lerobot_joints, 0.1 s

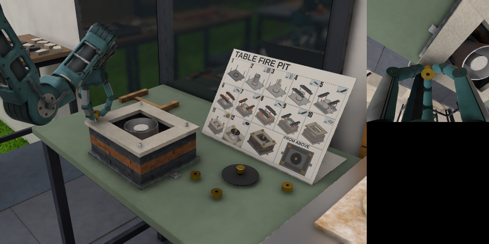R joints 1 15 101 39 -101 117, 472 60 141, 0 0 -100, -27 -96 0, 23, tips 0 -20 151, 17 10 151, -17 10 151. Torso joints 826. Base. Camera -330 -630 603, 81 40 -44, 44 -90 -2
{"j1.pos": 1.1, "j2.pos": 15.1, "j3.pos": 100.6, "j4.pos": 39.3, "j5.pos": -100.9, "j6.pos": 117.3, "grip.pos": 15, "thumb_x.pos": 0.0, "thumb_y.pos": -19.8, "thumb_z.pos": 150.9, "index_x.pos": 16.8, "index_y.pos": 9.7, "index_z.pos": 151.1, "middle_x.pos": -17.2, "middle_y.pos": 9.9, "middle_z.pos": 151.0, "t1.pos": 825.7, "forward.pos": 0.0, "left.pos": 0.0, "turn_left.pos": 0.0}

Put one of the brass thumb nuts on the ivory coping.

{"j1.pos": 1.1, "j2.pos": 14.7, "j3.pos": 99.8, "j4.pos": 39.1, "j5.pos": -99.9, "j6.pos": 116.5, "grip.pos": 5, "thumb_x.pos": 0.0, "thumb_y.pos": -4.4, "thumb_z.pos": 143.6, "index_x.pos": -2.7, "index_y.pos": -1.8, "index_z.pos": 139.7, "middle_x.pos": 2.8, "middle_y.pos": -2.1, "middle_z.pos": 138.9, "t1.pos": 825.7, "forward.pos": 0.0, "left.pos": 0.0, "turn_left.pos": 0.0}
